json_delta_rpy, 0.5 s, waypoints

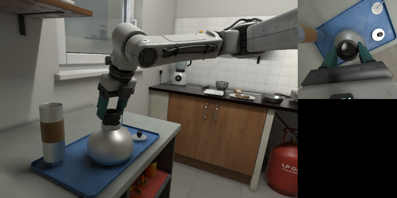R 786 -216 157, 33 -16 -93, -43 -90 0, 59. Camera 511 253 339, 30 -92 -24, -94 -32 6

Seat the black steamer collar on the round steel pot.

{"arm": {"position": {"x": -0.3, "y": 0.5, "z": -15.8}, "grip": 0.78}}
